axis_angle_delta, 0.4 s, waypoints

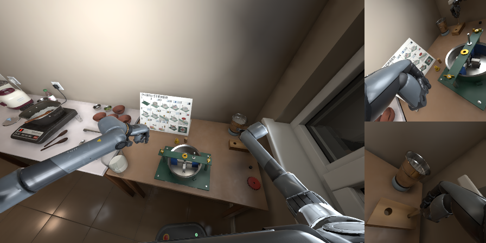R 593 -495 129, -3 -14 -99, 81 -58 6, 0, tips 18 39 123, 24 52 123, 6 57 125, -13 41 59. L 532 168 249, 0 -1 -100, -76 65 -1, 0, tips 24 -44 81, 23 -47 123, 6 -43 75, -13 -40 67. Base. Head -4 46. Camera 131 -6 799, 69 -5 -72, -7 -100 0

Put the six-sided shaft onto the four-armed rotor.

right position: -0.3 1.9 5.2; rotation: -0.31 0.95 0.04 0.2; thumb: 0.0 1.3 -0.4; index: 0.0 -0.3 -0.1; middle: 0.0 -0.8 -0.3; ring: 0.0 0.1 -0.2
left position: 0.0 0.0 0.0; gripper: 0.1; thumb: 0.0 0.0 0.0; index: 0.0 0.0 0.0; middle: 0.0 0.0 0.0; ring: 0.0 0.0 0.0
base: 0.0 0.0 0.0
head: -0.9 -0.6
